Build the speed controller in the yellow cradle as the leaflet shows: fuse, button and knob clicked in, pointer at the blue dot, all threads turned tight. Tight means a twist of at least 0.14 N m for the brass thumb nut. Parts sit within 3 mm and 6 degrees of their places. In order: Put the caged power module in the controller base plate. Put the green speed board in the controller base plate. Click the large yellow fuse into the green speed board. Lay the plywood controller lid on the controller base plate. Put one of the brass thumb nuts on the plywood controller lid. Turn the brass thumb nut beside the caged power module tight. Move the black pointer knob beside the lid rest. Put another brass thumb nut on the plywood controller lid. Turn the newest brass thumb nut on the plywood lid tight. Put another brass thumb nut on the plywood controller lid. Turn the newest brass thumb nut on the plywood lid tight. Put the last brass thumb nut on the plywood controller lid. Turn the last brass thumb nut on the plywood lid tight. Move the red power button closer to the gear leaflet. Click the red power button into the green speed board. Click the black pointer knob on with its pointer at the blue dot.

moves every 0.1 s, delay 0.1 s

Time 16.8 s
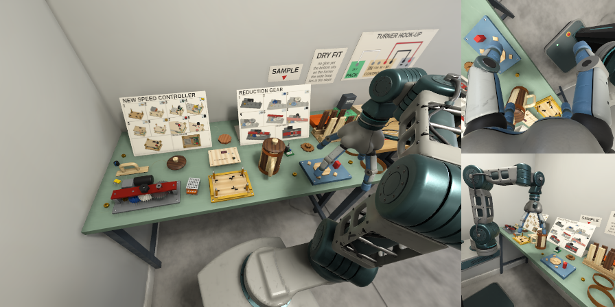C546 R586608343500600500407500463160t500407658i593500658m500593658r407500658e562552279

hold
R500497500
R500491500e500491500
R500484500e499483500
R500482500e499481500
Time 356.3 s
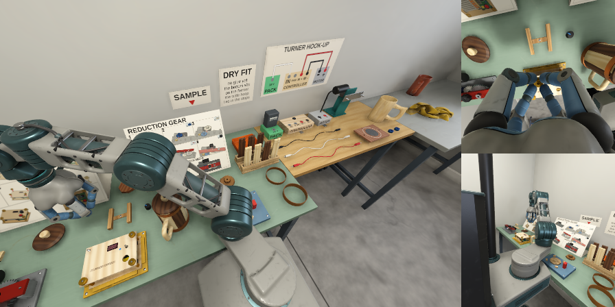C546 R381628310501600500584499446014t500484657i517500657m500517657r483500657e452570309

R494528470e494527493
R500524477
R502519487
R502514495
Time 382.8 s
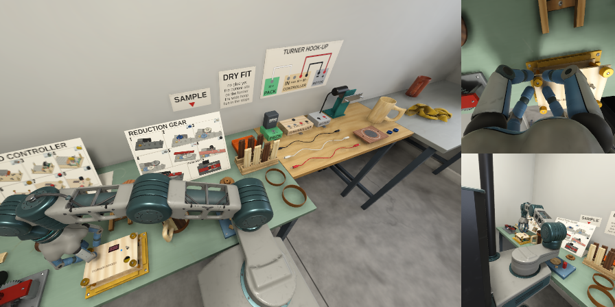C546 R378660292500600500584500446030t500475657i524500657m500525658r475500658e449595303

Rt500505500i496500500m500495500r505500500
Rt500506500i494500500m500495500r505500500
Rt500506500i494500500m500495500r505500500
R500500500t500506500i495500500m500495500r505500500
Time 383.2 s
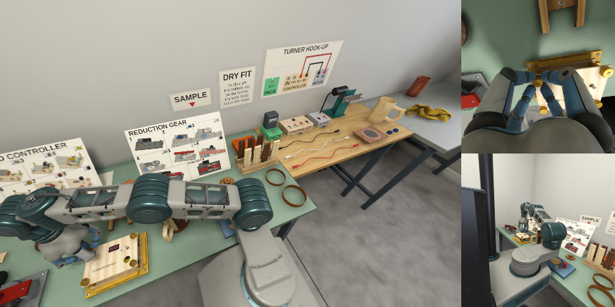C546 R378660292500600500584500446019t500481658i520500658m500519658r481500658e449595303

Rt500502499i498500499m500497499r503500499
Rt500505497i493500496m500493496r507500496
Rt500508495i488500493m500488493r512500493
Rt500509495i487500493m500487493r513500493
R500500500500504500500
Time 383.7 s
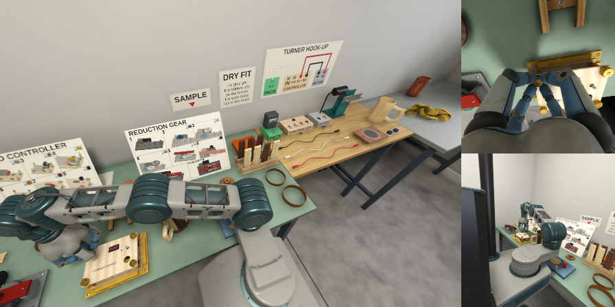C546 R378660292500600500584500446015t500483658i517500658m500517658r483500658e449595303

R500500500500523500500m500488494r512500494
R500500500500543500500
R500500500500553500500
R500500500500555500500
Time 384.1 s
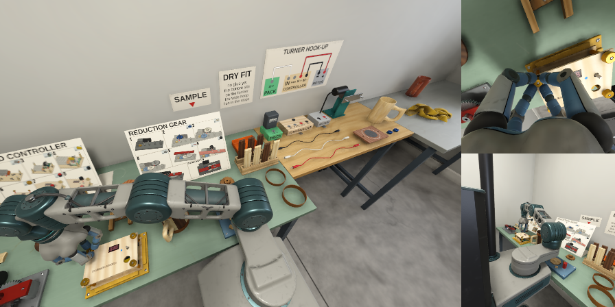C546 R378660292500600500563500422014t500484657i516500657m500517657r483500657e449594303

R500501500500555500500
R500501500500555500500
R500500500500556499500
R500500500500556499500e498498500
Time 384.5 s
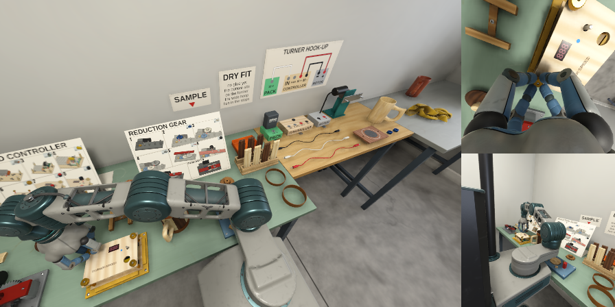C546 R378660292500600500488500401014t500484657i516500657m500517657r483500657e449592303

R500500500500555500500
R500500500500555500500
R500500500500555500500e499499500
R500500500500555500500
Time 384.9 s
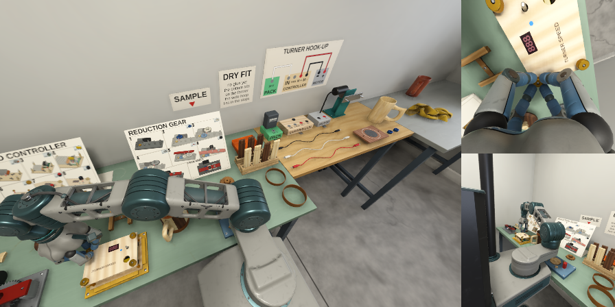C546 R378659292500600500419500441014t500484657i516500657m500517657r483500657e449590303

R500500500500556500500
R500500500500556500500e499499500
R500500500500555500500
R500500500500555500500
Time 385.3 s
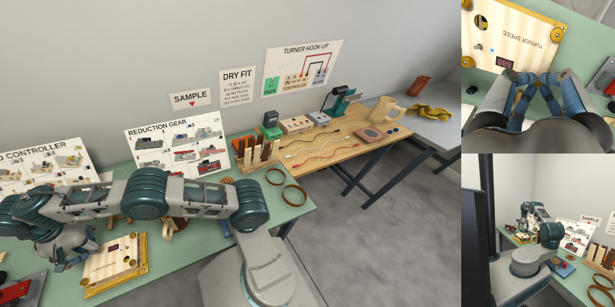C546 R378659292500600500402500518014t500483657i516500657m500517657r483500657e449590303

R500500500500555500500e499500500
R500500500500555500500
R500500501500556500500
R500500500500556500500e501500501
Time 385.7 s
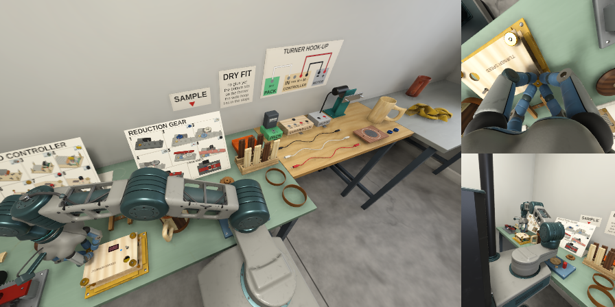C546 R378659292500600500445500584014t500484657i516500657m500517657r483500657e449589303

R501500500500555500500
R501500500500555500500
R500500500500555500500e500499500
R500500500501555500500
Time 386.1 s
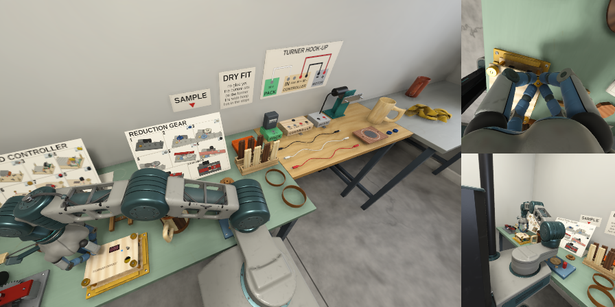C546 R378661292500600500523500597014t500484657i517500657m500517657r483500657e449590303

R500500500501556500500
R500500500500552500500
R500500500500533500500
hold
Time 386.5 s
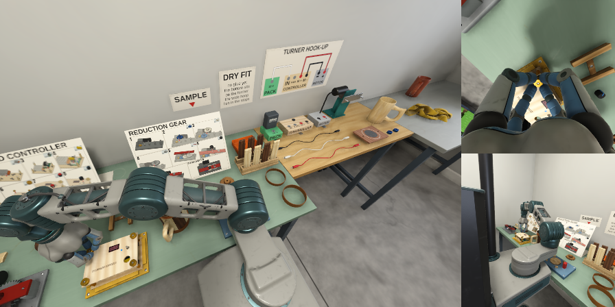C546 R378660292501600500586499551014t500484657i516500657m500517657r483500657e448588303

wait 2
Rt500504498i494500497m500494497r506500497
Rt500501500i501500500m500501500r501500500
Rt500498500i502500500m500502500r498500500
Rt500496500i504500500m500504500r496500500
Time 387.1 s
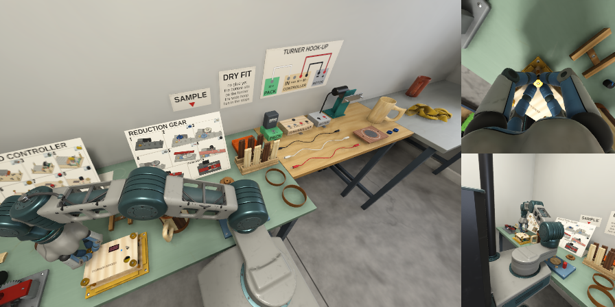C546 R378660292501600500591499542016t500483658i518500658m500518658r482500658e448588303

Rt500493500i506500500m500506500r493500500
Rt500494500r494500500
Rr497500500
Rt500499500m500501500
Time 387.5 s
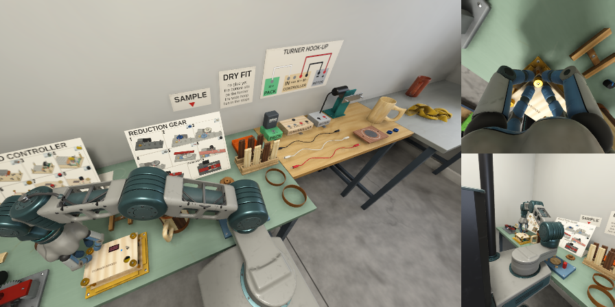C546 R378660292501600500591499542028t500476658i523500658m500524658r476500658e448588303

R501499500500488500500e500504500
R501499500500467500500
R500499500499451500500
R500499500499446500500
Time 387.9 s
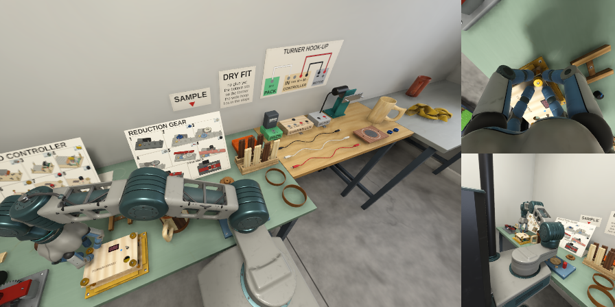C546 R378659292501600500573499568030t500476658i524500658m500524658r476500658e449589303

R500500501500445500500e501503500
R501500500500445500500
R501500500500445500500
R500500500500445500500e501502500
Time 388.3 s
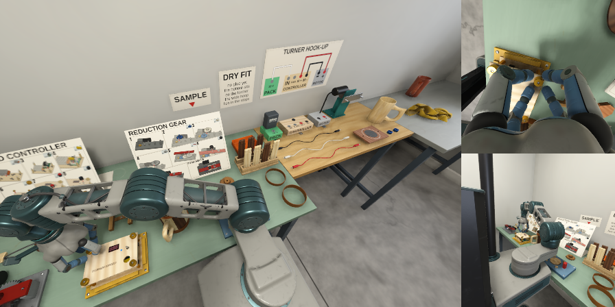C546 R378659292501600500502500600030t500476658i524500658m500524658r476500658e449589303

R500500500500445500500
R500500500499445500500e500503502
R500501500499445500500
R500500501500445500500
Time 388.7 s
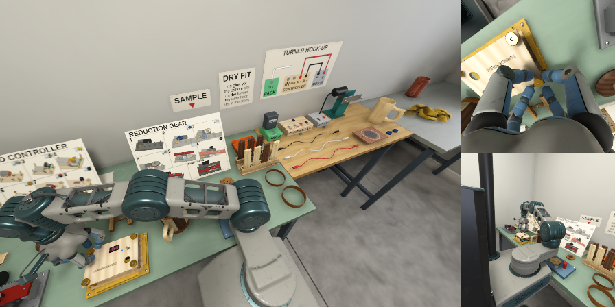C546 R378660292500600500429500570030t500476658i524500658m500524658r476500658e449590303

R500498500500445500500
R500500499500445500500
R500500500500445500500e501503500
R500500500500445500500
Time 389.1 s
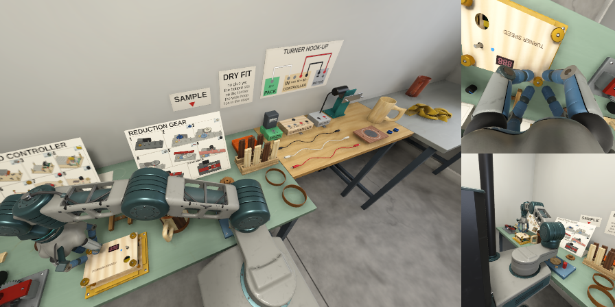C546 R378659292500600500400500497029t500476658i524500658m500524658r476500658e449590303

R500500500500445500500
R500501500500445500500e499504500
R500500500500445500500
R501499500500445500500
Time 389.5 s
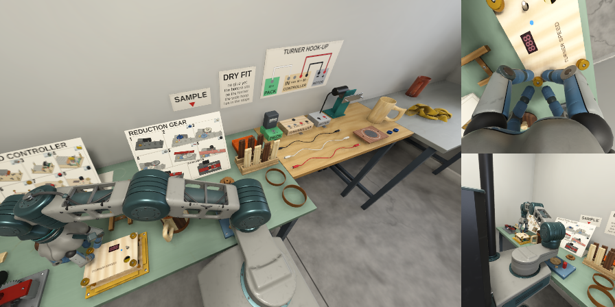C546 R378660292500600500433500425029t500476658i524500658m500524658r476500658e449591303

R500500500500445500500
R500500500500445500500e501506500
R500500500500445500500
R500500500500445500500
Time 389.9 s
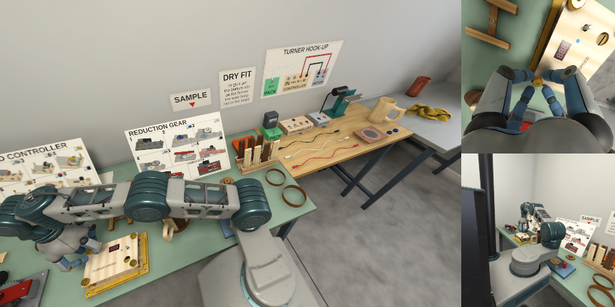C546 R378660292501600500508500400029t500476658i524500658m500524658r476500658e449593304

R500500500500445500500e501503499
R500499500500445500500
R501499500499457500500e500504502
R500500499500479500500
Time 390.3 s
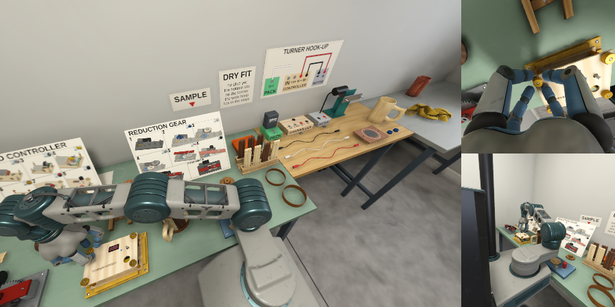C546 R378659292501600500577499436029t500476658i524500658m500524658r476500658e448594303

hold
R500499500500500501500
hold
hold
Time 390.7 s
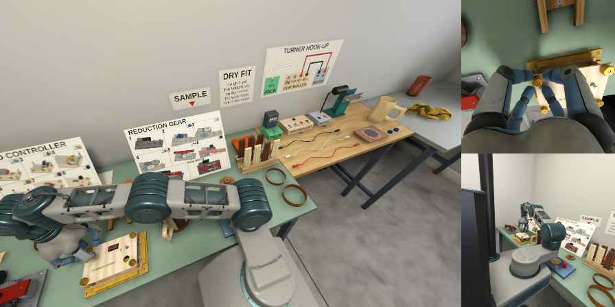C546 R378658292500600500583500444029t500476658i524500658m500524658r476500658e449594303

hold
Rt500505500i495500500m500494500r505500500
hold
Rt500505500i495500500m500494500r505500500
Rt500505500i495500500m500494500r505500500
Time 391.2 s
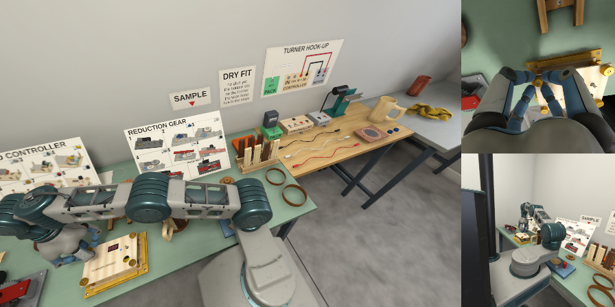C546 R378658292500600500583500444021t500480658i520500658m500520658r480500658e449594303

Rt500505500i495500500m500494500r505500500
Rt500506500i495500500m500499500r505500500
Rt500503498i496500498m500495497r504500498
Rt500505496i492500495m500490494r508500495
Rt500508495i487500493m500485492r513500493
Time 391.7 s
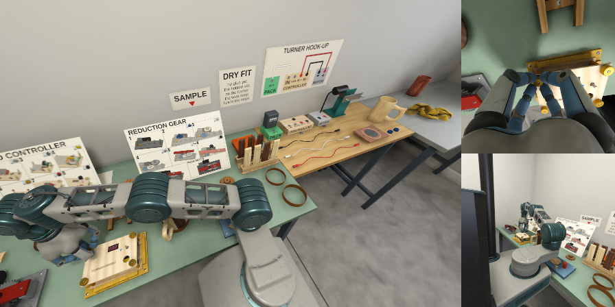C546 R378658292500600500583500444016t500483659i517500659m500518659r482500659e449594303

Rr513500493
R500500500500512500500i488500494
R500500500500534500500
R500501500500549500500r512500494
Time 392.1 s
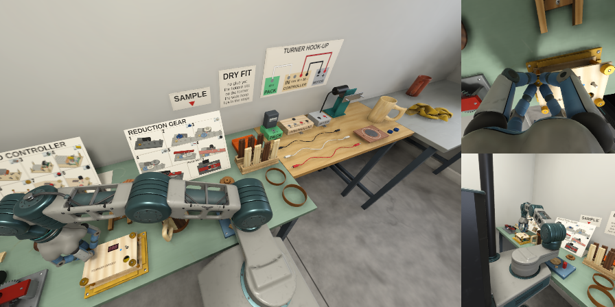C546 R378658292500600500579500439014t500484657i516500657m500517658r483500657e449594303

R500501500500554500500
R500501500500555499500
R500501500500556499500
R500501500500556500500e499498500
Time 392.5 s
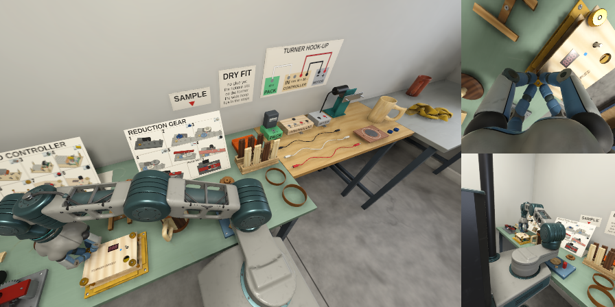C546 R378658292500600500516500401014t500484657i516500657m500517658r483500657e449592303

R500501500500555500500
R500501500500555500500e499499500
R500501500500556500500
R500501500500556500500e499500500
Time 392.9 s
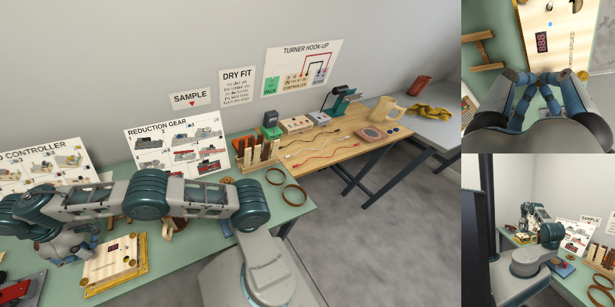C546 R378658292500600500439500421014t500484657i517500657m500517658r483500657e449591303

R500501500500555500500
R500501500500555500500
R500501500500555500500
R500501500500555499500e498500500
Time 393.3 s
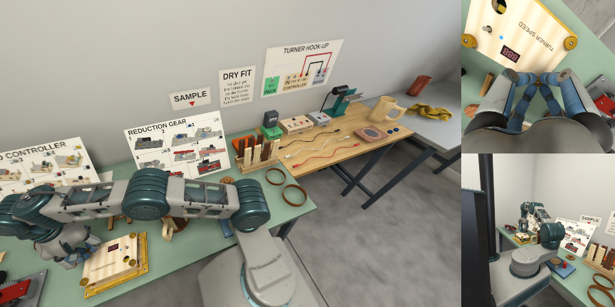C546 R378659292500600500400500490014t500484657i516500657m500517658r483500657e449590303

R500501500500555500500
R500501500500556500500
R500500500500556500500e501502501
R500501500500555500500
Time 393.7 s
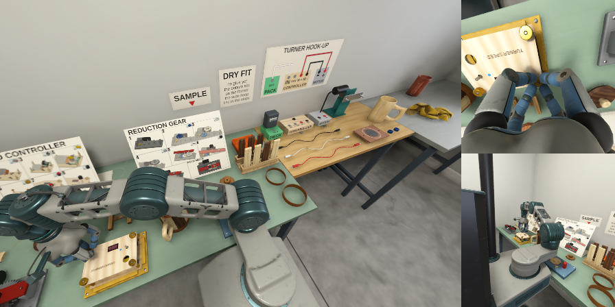C546 R378658292500600500424500566014t500484657i516500657m500517658r483500657e449588303

R500501500500555500500
R500501500500555500500
R500501500500555500500e499499500
R500500500500556500500
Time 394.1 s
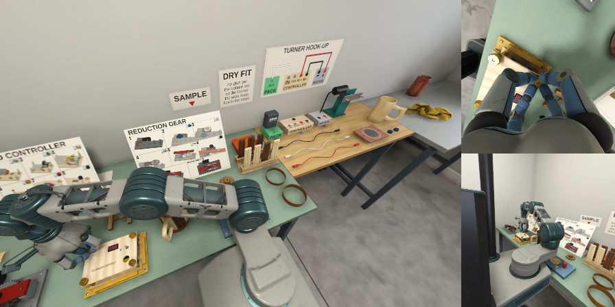C546 R378658292500600500495500600014t500484657i516500657m500517658r483500657e449588303

R500500500500556500500e501501501
R500501500500555500500
R501501500501555500500
R500501500501543500500
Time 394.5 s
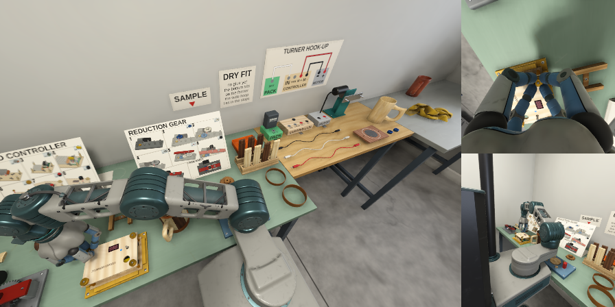C546 R377659292500600500569500572014t500484657i516500657m500517658r483500657e448589303

R500500500500522500500
hold
hold
hold
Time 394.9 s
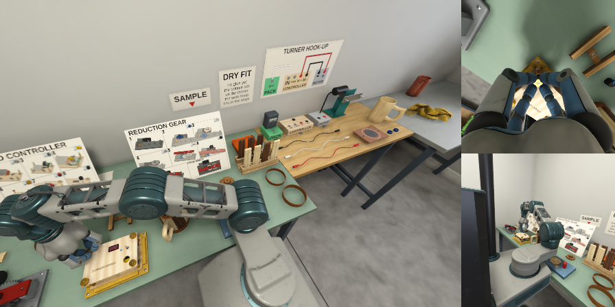C546 R378659292500600500592500540014t500484657i516500657m500517658r483500657e448588303

Rt500504498i494500497m500493497r506500497
Rt500499500i499500500m500501500r499500500
Rt500498500i502500500m500502500r498500500
Rt500496500i504500500m500504500r496500500
Rt500494500i507500500m500507500r494500500
Rt500494500i506500500
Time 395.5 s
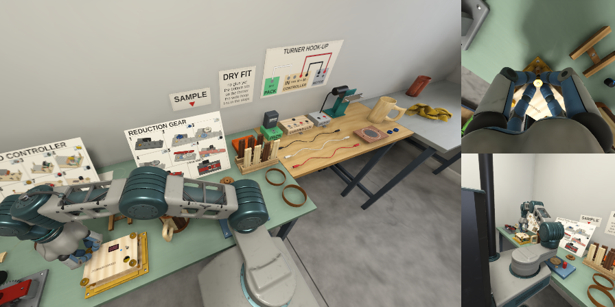C546 R378659292500600500592500540020t500480657i519500658m500520658r480500658e449588303

Rt500497500i504500500m500504500
hold
R500500500500488500500
R500499500500466500500e501505500
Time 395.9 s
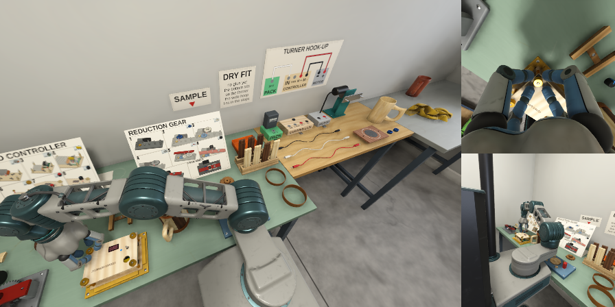C546 R378659292500600500591500542030t500476657i524500658m500525658r476500658e449588303

R500499500500450500500
R501499500500445500500m500499500
R500500500500444500500
R500500500500444500500e501502500
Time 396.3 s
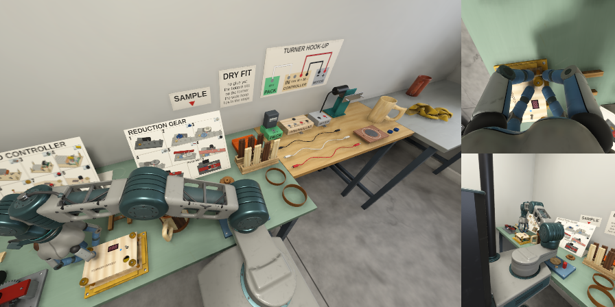C546 R378658292500600500542500591029t500476657i524500658m500524658r476500658e449588303

R500501500500456500500
R501502501500478500500
R501503501
R500502500
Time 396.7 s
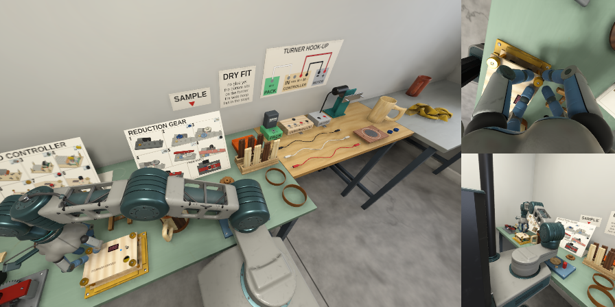C546 R378659292500600500493500600029t500476657i524500658m500524658r476500658e449589303

hold
hold
Rt500504500i495500500m500494500r505500500
hold
Rt500505500i495500500m500494500r505500500
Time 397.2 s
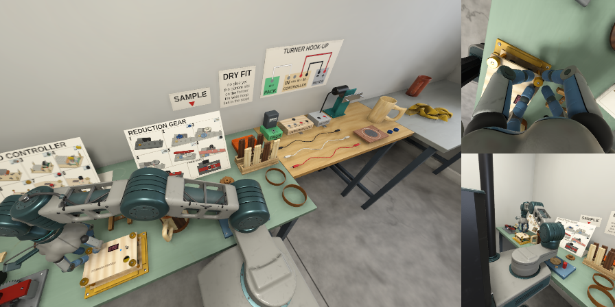C546 R378659292500600500493500600025t500478657i523500658m500521658r478500658e449589303

Rt500505500i495500500m500494500r505500500
Rt500505500i495500500m500496500r505500500
Rt500505500i494500500m500499499r505500500
Rt500503499i495500498m500493497r504500498
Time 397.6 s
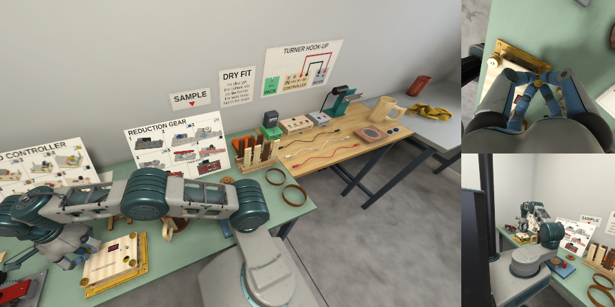C546 R378659292500600500493500600016t500483658i518500659m500518659r482500658e449589303

Rt500508495i487500492m500484491r512500493
Rt500513492i479500487m500476487r520500488
Rt500514492i477500486m500475485r522500487
R500501500500511500500i478500487
R500501500500529500500m500476486
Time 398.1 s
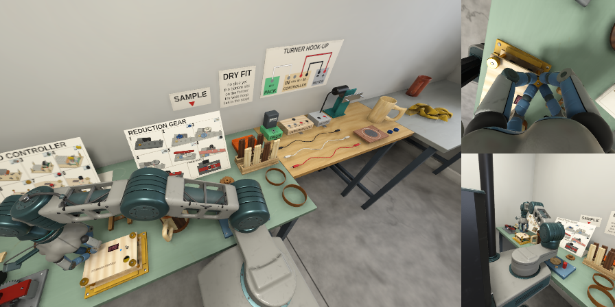C546 R378659292500600500493500600013t500484657i517500657m500516658r484500657e449589303

R500501500500532500500
R500501500500518500500
hold
Ri481500489
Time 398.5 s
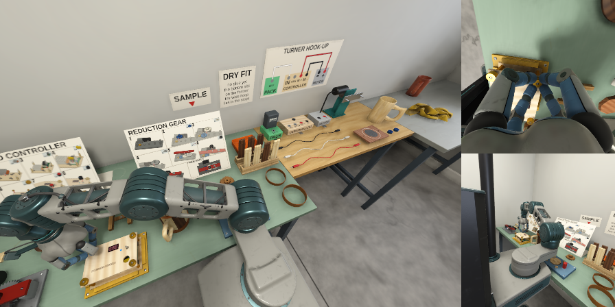C546 R377659292500600500526500597014t500483657i515500657m500517658r483500657e449589303

hold
Rt500507497i490500495m500487494r512500495
Rt500499500i499500500m500499500r499500500
Rt500498500i502500500m500502500r498500500
Rt500496500i503500500m500504500r496500500
Ri502500499
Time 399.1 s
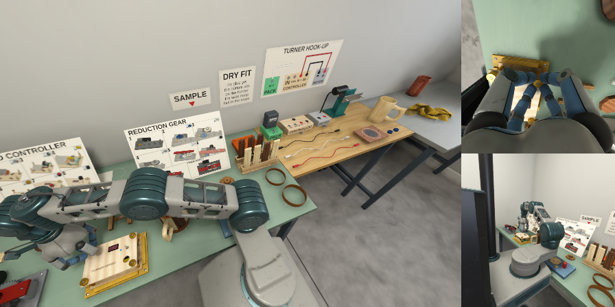C546 R377659292500600500526500597017t500482657i517500658m500518659r482500657e449589303

hold
R501501500500501500500r497500500
Rr497500501
R500499500r497500501
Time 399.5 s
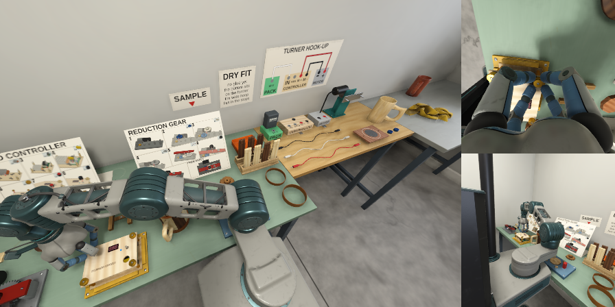C546 R378659292500600500528500596022t500480656i519500657m500521658r480500656e449589303

R500496500t500498501r497500501
R500492500t500499500r498500501
R501489500i501500500m500502499r501500500
R500491500i502500501m500501499r501500500
